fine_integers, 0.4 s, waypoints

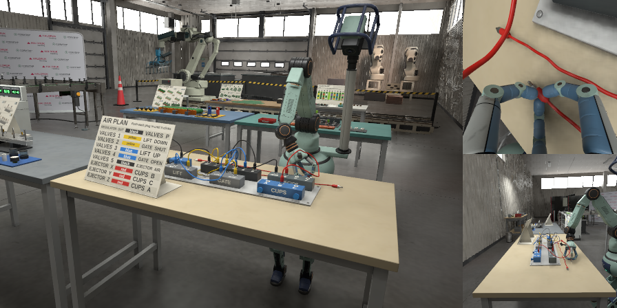R 362 109 11, 5 57 -82, -6 -82 -57, 12, tips 0 -12 131, 13 6 132, -13 6 132. Base. Camera 1881 385 510, -88 -40 -25, -42 91 3
36173,10882,1099,-25321,979,-384,1153,0,-1244,13075,1324,584,13222,-1305,605,13243,0,0,0

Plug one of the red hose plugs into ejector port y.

31886,12448,3395,-25292,503,-136,0,0,-1153,13023,616,503,12833,-614,415,12846,-2,-21,0
